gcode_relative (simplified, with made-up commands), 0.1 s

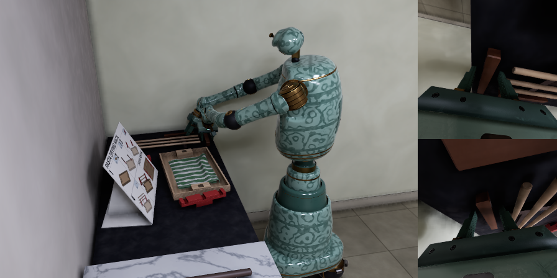R 694 -186 24, 50 22 -84, -40 91 0, 48. L 553 -114 27, 16 -41 -90, 93 36 1, 48. Base. Camera 26 1998 1002, 22 -89 -41, -97 -22 -3

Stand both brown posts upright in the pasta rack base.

T1 G91 G1 X-0.4 Y0.1 Z-0.7 A0.0 B0.0 C0.0 S8.4
T2 G91 G1 X0.0 Y-0.8 Z-0.7 A-0.1 B0.4 C0.0 S8.4
